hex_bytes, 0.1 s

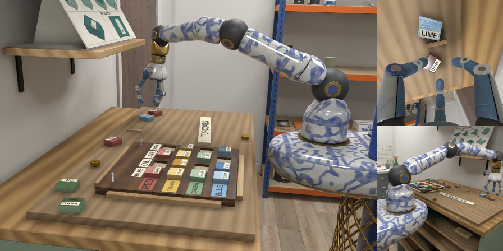R -135 341 1485, -14 99 0, -65 -10 75, 54, tips 0 -35 147, 30 18 147, -30 17 147. Base. Camera 418, 1 28 96, 100 -3 0

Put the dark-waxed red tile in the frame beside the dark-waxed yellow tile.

7E97EE7FF8227C3A4F9F0800800800800800800800800800800800800
